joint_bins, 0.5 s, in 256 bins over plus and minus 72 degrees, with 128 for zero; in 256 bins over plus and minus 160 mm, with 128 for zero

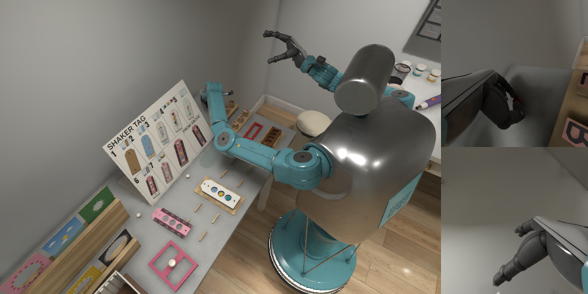R joints 85 9 -54 131 -8 -85 128, 502 58 422, 52 85 5, 80 -51 33, 96, tips 15 -12 123, 21 106 124, 4 106 125. L joints 81 18 -53 55 42 -64 21, 746 178 7, 0 0 -100, -99 13 0, 4, tips 18 -32 106, 19 -59 108, 6 -43 68. Torso joints 181. Base. Camera -120 711 975, 50 -36 -79, -58 -82 0

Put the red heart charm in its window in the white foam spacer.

128 128 128 128 128 128 128 255 128 128 128 128 128 128 128 128 128 129 129 129 130 128 126 128 3 128 128 128 128 128 128 128 128 128 128 128 128 128
